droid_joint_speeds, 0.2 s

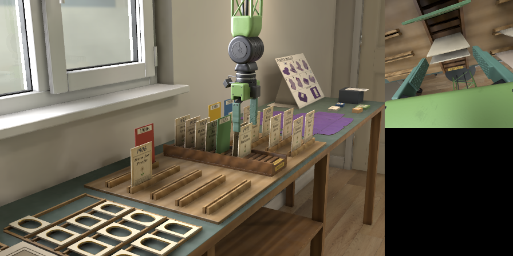R joints 15 49 131 0 0 0, 641 -151 150, 0 0 -100, -25 -97 0, 104. Torso joints 816. Camera 326 1229 489, 33 -91 -24, -94 -34 -2

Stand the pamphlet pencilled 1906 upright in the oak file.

[-0.19, -0.23, -0.12, 0.00, 0.35, 0.19, 0.00, -0.002]
